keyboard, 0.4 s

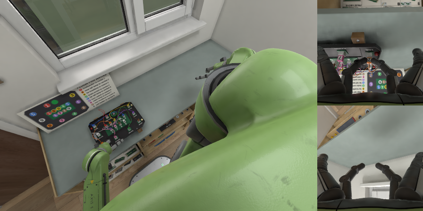R 322 575 539, -7 87 49, -99 0 -14, 126, tips 18 -98 131, 18 104 128, -18 21 146, -18 -22 147. L -307 738 148, -30 87 39, -83 -3 -56, 126, tips 18 99 131, 18 -104 128, -18 -14 146, -18 10 145. Base. Camera 784, 0 87 49, 100 0 0

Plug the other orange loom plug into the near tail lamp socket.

L> middle 2 -19 3 ring -1 16 4
